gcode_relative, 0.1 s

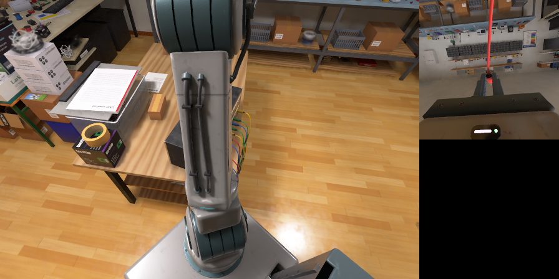R 520 -535 1498, 60 -80 -10, 80 60 1, 13. Base. Head -44 52. Camera -22 98 1614, 44 -43 -79, -70 -72 0

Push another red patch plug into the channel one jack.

G91 G1 X-6.0 Y-4.0 Z0.0 A-0.2 B-0.2 C0.4 S0.0
